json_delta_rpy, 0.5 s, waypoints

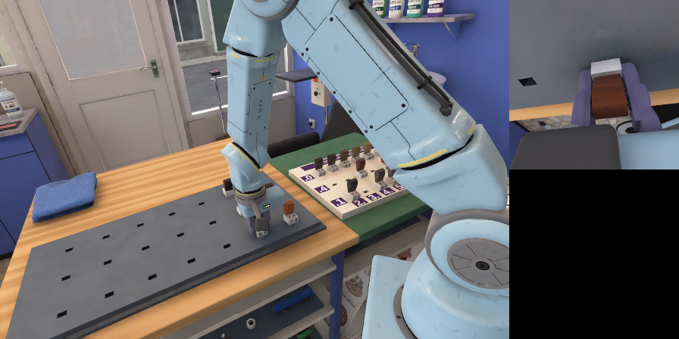R 443 -113 39, 0 0 -100, -64 -77 0, 25. Base. Camera 178 362 495, 41 -78 -48, -91 -41 -10

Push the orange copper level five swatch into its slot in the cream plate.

{"arm": {"position": {"x": -0.5, "y": 0.0, "z": 15.9}, "rotation": {"roll": -0.1, "pitch": -0.1, "yaw": 0.0}, "grip": 0.00}, "base": {"forward": -0.1, "left": -0.2, "turn_left": 0.0}}
